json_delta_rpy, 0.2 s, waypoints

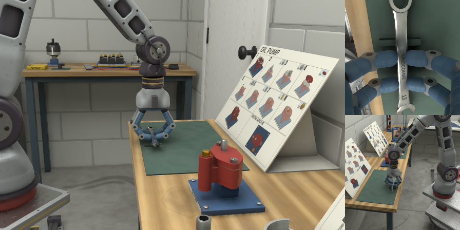R 627 -252 9, 0 0 -100, 58 -82 1, 8, tips 19 -13 130, 18 11 130, -18 12 130, -18 -12 130. Camera -215 -723 343, 87 42 -26, 44 -90 2

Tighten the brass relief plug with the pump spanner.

{"arm": {"position": {"x": -0.4, "y": -0.2, "z": -4.6}, "rotation": {"roll": 0.0, "pitch": -0.1, "yaw": 0.1}, "grip": 0.03, "thumb": {"thumb_x": 0.0, "thumb_y": 1.2, "thumb_z": -0.5}, "index": {"index_x": 0.0, "index_y": -2.0, "index_z": -1.0}, "middle": {"middle_x": 0.0, "middle_y": -3.8, "middle_z": -1.9}, "ring": {"ring_x": 0.0, "ring_y": 2.3, "ring_z": -0.5}}}
